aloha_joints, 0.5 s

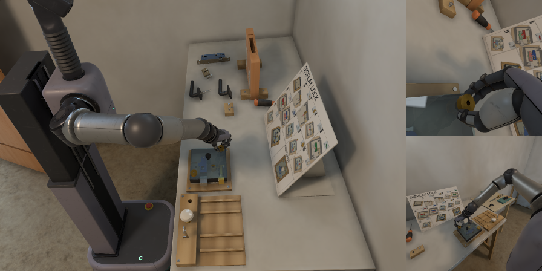R joints 112 28 41 108 55 21 -115, 493 -7 864, 0 0 -100, 75 67 0, 17, tips 12 25 104, 19 55 105, 5 53 105, -8 37 47. Torso joints 779. Base. Camera 525 -853 1778, -8 71 -70, 100 2 -9
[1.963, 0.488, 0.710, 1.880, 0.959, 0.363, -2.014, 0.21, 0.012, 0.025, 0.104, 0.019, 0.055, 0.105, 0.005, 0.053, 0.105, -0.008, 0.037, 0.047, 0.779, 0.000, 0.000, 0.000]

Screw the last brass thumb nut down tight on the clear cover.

[1.761, 0.372, 0.992, 1.880, 0.914, 1.228, -1.128, 0.02, 0.016, 0.043, 0.098, 0.018, 0.044, 0.102, 0.005, 0.046, 0.102, -0.008, 0.037, 0.047, 0.781, 0.000, 0.000, 0.000]
